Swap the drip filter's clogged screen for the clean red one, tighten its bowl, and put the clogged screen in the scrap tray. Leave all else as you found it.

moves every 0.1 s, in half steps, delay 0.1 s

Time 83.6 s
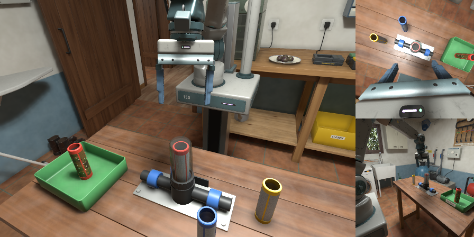C531 R501552347494597476400494500091e538467437

hold
hold
hold
hold
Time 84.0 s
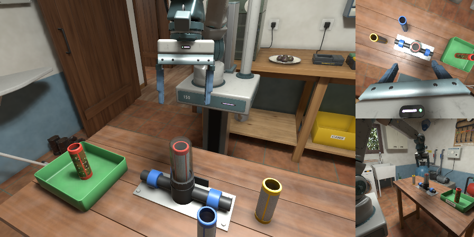C531 R501552347494597476400494500091e538467437

hold
hold
hold
hold
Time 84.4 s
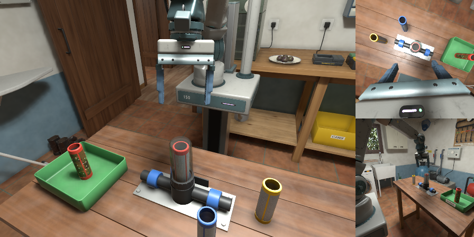C531 R501552347494597476400494500091e538467437

done
